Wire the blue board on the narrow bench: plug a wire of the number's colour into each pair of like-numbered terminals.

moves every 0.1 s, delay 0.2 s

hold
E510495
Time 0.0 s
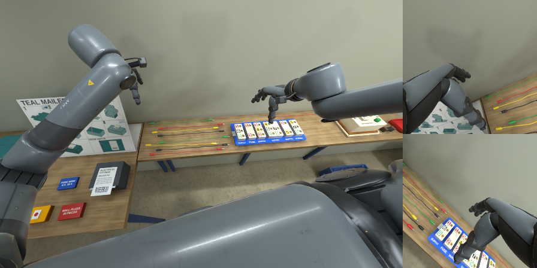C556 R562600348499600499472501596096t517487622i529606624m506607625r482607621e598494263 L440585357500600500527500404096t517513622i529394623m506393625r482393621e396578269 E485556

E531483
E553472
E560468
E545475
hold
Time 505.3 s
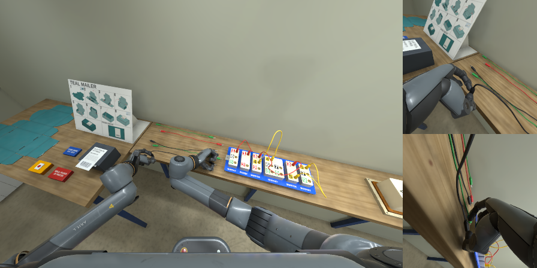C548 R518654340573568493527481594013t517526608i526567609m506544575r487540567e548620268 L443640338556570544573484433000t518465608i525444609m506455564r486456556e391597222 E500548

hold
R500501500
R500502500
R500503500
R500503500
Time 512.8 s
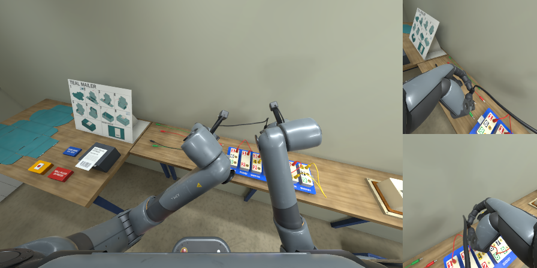C548 R567599347464578551588510547000t515536608i525556610m506546563r486543556e570625249 L515597338558570543572482433000t516464608i525444610m506455564r486456556e447621265 E500548

R520501502504503505500e507499491 L540528503t505483490i499517487e507493513
R513501501502502504500e507499494 L530539505t505480488i499519485r500500501e500498504
R507500500501501502500e506499497 L519547507t505478486i498521483m500500501e496503495
R502500500e503499498 L512551507t505476484i498523481e493505492
L508551506t506475483i498524480e492505492
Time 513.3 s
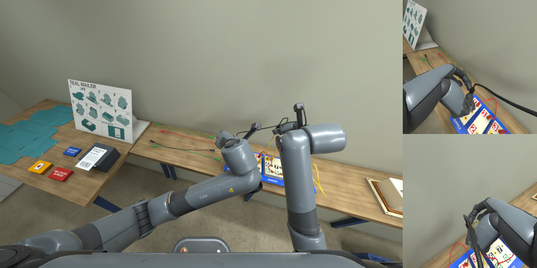C548 R578599348458570558588517544000t515536608i525556610m506546563r486543556e575624243 L537611340558570543572482433000t517464608i525444610m506455562r486457555e456617271 E500548

L506548505e494504493
L503539504e495503494
L502528502e497502496
L501515501e498501498
L500506500t506479486i499521483
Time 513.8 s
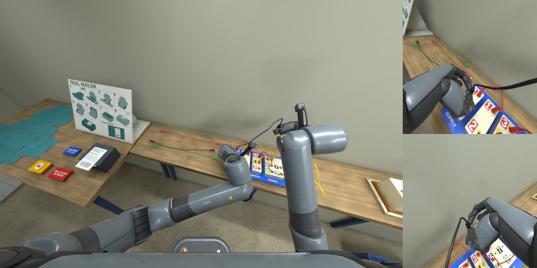C548 R578599348458570558588516544000t515536608i525556610m506546563r486543556e576624243 L541634342558569542571482432000t516464608i525444610m506455563r486457556e454619267 E500548

Lt505483490i499518487m500500498r500500499
Lt504487493i499514490
Lt504488494i499513491m500500499
Lm500500501r500500501
hold
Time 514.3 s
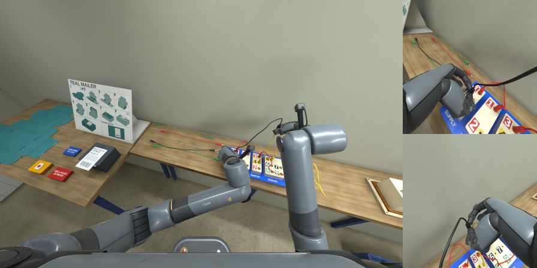C548 R578599348458570558588516544000t515536608i525556610m506546563r486543556e576624243 L541637343558569542571482432000t517464608i525444610m506455562r486457555e453620267 E500548

hold
hold
hold
hold
L502501499
L503502499
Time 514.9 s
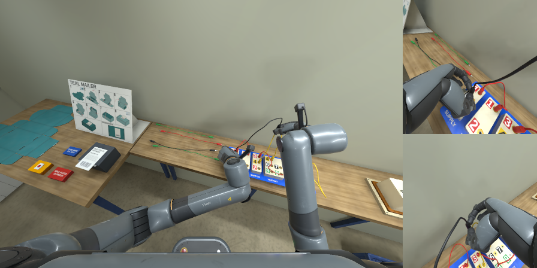C548 R578599348458570558588516544000t515536608i525556610m506546563r486543556e576624243 L541637343558569542571482432000t518465608i525444610m506454563r486457556e453620267 E500548

L504502499
L504502499
L502502499
L500502500
L499502500
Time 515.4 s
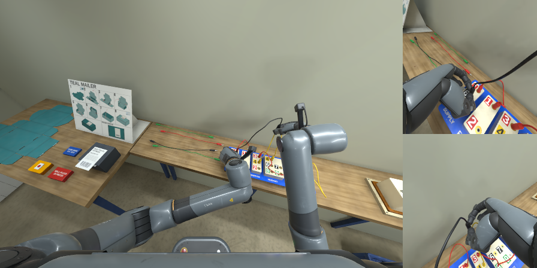C548 R578599348458570558588516544000t515536608i525556610m506546563r486543556e576624243 L543638342558569542571482432000t518465608i525444610m506454563r486457556e454619267 E500548

L500502500
L500502500
L500502500
hold
L500501499
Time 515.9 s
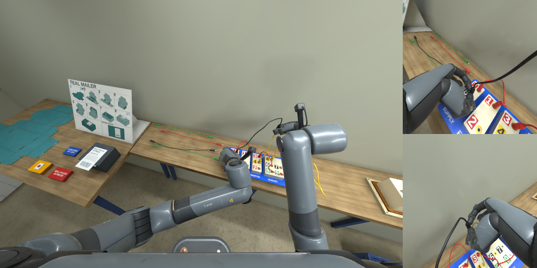C548 R578599348458570558588516544000t515536608i525556610m506546563r486543556e576624243 L543639342558569542571482432000t518465608i525444610m506454563r486457556e454619267 E500548

L500502499
L500502500
hold
L500501500
L500502500
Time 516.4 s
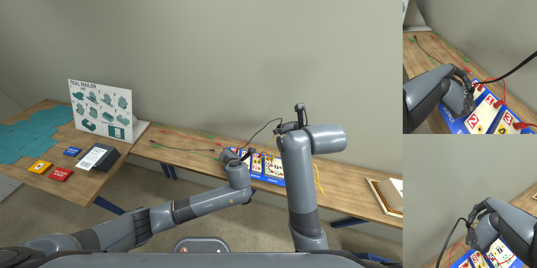C548 R578599348458570558588516544000t515536608i525556610m506546563r486543556e576624243 L543640342558569542571482432000t518465608i525444610m506454563r486457556e454620266 E500548

hold
L499503500t502487493
L499503500499500500500t502484491i499515490
L500500500500500500500t503481489i499518487
L500500500500500500500t503480488i498519486
hold
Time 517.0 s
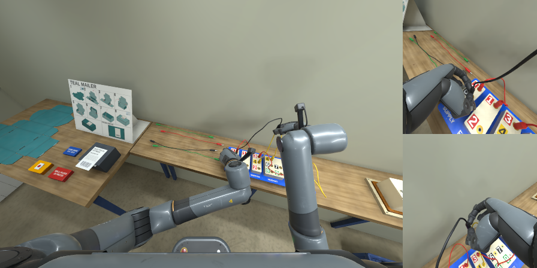C548 R578599348458570558588516544000t515536608i525556610m506546563r486543556e576624243 L543640342559569542571481432000t518465608i525444609m506454563r486457556e454620266 E500548

hold
hold
hold
L501498501498500503500t504483490i499517488
L502497501496500505500t503487493i499513491m500500499r500500499
